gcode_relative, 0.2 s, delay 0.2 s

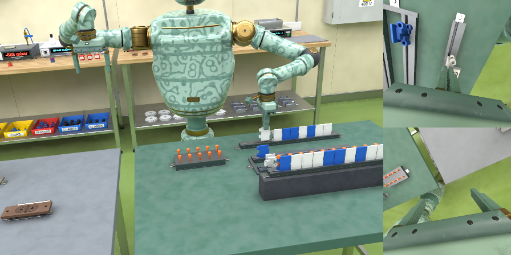R 382 -370 1240, 0 0 -100, 0 -100 0, 110. L 310 315 943, 1 0 -100, -98 -20 -1, 3. Camera 1748 113 1590, -91 -7 -41, -6 100 -6

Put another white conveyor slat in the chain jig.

T1 G91 G1 X0.1 Y0.0 Z0.0
T2 G91 G1 X0.5 Y0.8 Z-4.5 A0.1 B0.5 C-0.5 S0.0
